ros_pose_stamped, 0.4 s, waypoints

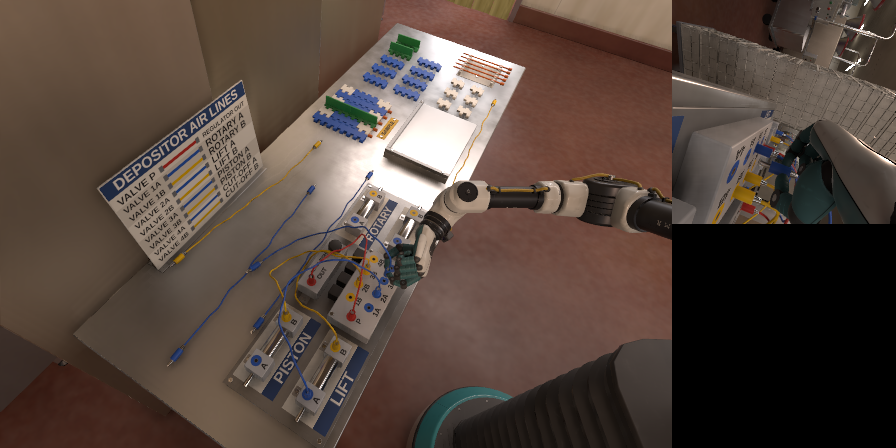R 489 -352 939, 91 17 -38, -18 98 2, 2, tips 18 34 106, 18 57 108, 6 45 63, -10 43 57, -22 41 51. Base. Camera 649 57 1688, -5 -58 -81, -100 0 7
pose: {position: {x: 0.4894, y: -0.3520, z: 0.9390}, orientation: {x: -0.069, y: 0.829, z: 0.059, w: 0.552}}
gripper: {position: 0.0023}
thumb: {thumb_x: 0.0179, thumb_y: 0.0337, thumb_z: 0.1064}
index: {index_x: 0.0183, index_y: 0.0574, index_z: 0.1085}
middle: {middle_x: 0.0063, middle_y: 0.0447, middle_z: 0.0633}
ring: {ring_x: -0.0102, ring_y: 0.0427, ring_z: 0.0566}
little: {little_x: -0.0217, little_y: 0.0415, little_z: 0.0512}
base: {forward: 0.0000, left: 0.0000, turn_left: 0.000}

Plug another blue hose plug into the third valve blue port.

pose: {position: {x: 0.4897, y: -0.3523, z: 0.9325}, orientation: {x: -0.066, y: 0.830, z: 0.064, w: 0.550}}
gripper: {position: 0.0000}
thumb: {thumb_x: 0.0179, thumb_y: 0.0381, thumb_z: 0.1044}
index: {index_x: 0.0191, index_y: 0.0519, index_z: 0.1054}
middle: {middle_x: 0.0063, middle_y: 0.0447, middle_z: 0.0638}
ring: {ring_x: -0.0103, ring_y: 0.0428, ring_z: 0.0567}
little: {little_x: -0.0215, little_y: 0.0417, little_z: 0.0511}
base: {forward: -0.0001, left: 0.0000, turn_left: 0.000}
